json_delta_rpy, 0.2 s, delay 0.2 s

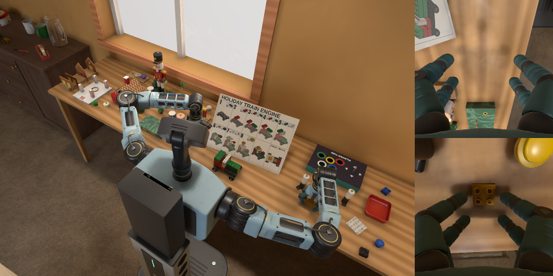R 442 -431 22, 0 0 -100, -6 -100 0, 42, tips 19 -29 131, 19 29 131, -19 29 131, -19 -28 131. L 420 198 122, 0 1 -100, -100 1 0, 78, tips 18 47 131, 19 -47 131, -19 -47 131, -19 46 131. Base. Camera -400 -377 1163, 59 36 -73, 55 -84 3

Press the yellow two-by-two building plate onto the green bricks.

{"right": {"grip": 0.38}}
